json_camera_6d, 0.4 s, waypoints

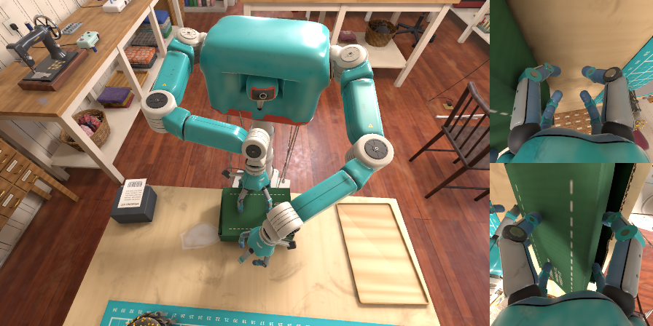R 31 119 737, 0 79 61, 73 -42 54, 108, tips 0 -60 123, 61 0 123, 0 61 123, -60 0 123. L 13 279 693, -40 65 65, 63 71 -32, 46, tips 0 30 123, 30 0 123, 0 -30 123, -30 0 123. Base. Camera 1683, -2 -58 -81
{"right": {"position": [0.031, 0.119, 0.737], "rotation": [-0.683, -0.442, 0.581, 0.730, -0.418, 0.541], "gripper": 0.108, "thumb": [0.000, -0.060, 0.123], "index": [0.061, 0.000, 0.123], "middle": [0.000, 0.061, 0.123], "ring": [-0.060, 0.000, 0.123]}, "left": {"position": [0.013, 0.279, 0.693], "rotation": [0.663, -0.281, 0.694, 0.631, 0.709, -0.316], "gripper": 0.046, "thumb": [0.000, 0.030, 0.123], "index": [0.030, 0.000, 0.123], "middle": [0.000, -0.030, 0.123], "ring": [-0.030, 0.000, 0.123]}, "base": [0.000, 0.000, 0.000]}

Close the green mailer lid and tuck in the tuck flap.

{"right": {"position": [0.031, 0.123, 0.751], "rotation": [-0.686, -0.551, 0.476, 0.728, -0.531, 0.434], "gripper": 0.093, "thumb": [0.000, -0.060, 0.123], "index": [0.059, 0.000, 0.124], "middle": [0.000, 0.056, 0.125], "ring": [-0.060, 0.000, 0.123]}, "left": {"position": [0.012, 0.279, 0.693], "rotation": [0.660, -0.284, 0.696, 0.634, 0.706, -0.314], "gripper": 0.046, "thumb": [0.000, 0.030, 0.123], "index": [0.031, 0.000, 0.124], "middle": [0.000, -0.030, 0.123], "ring": [-0.030, 0.000, 0.124]}, "base": [0.000, 0.000, 0.000]}
